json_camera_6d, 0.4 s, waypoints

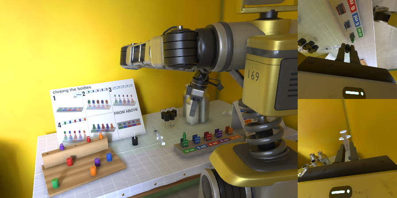R 546 -146 1149, -10 -29 95, 99 -7 9, 15. L 187 58 973, -16 92 35, -23 31 -92, 15. Base. Camera 1293, -4 -95 -31
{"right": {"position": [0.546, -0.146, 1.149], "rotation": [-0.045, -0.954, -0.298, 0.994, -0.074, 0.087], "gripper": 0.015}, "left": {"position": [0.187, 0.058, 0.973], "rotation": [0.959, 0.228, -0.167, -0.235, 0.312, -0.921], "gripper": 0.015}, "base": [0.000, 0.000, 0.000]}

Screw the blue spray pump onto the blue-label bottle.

{"right": {"position": [0.545, -0.146, 1.148], "rotation": [-0.045, -0.954, -0.298, 0.993, -0.076, 0.092], "gripper": 0.000}, "left": {"position": [0.209, 0.079, 0.984], "rotation": [0.968, 0.216, -0.127, -0.194, 0.326, -0.925], "gripper": 0.009}, "base": [0.000, 0.000, 0.000]}
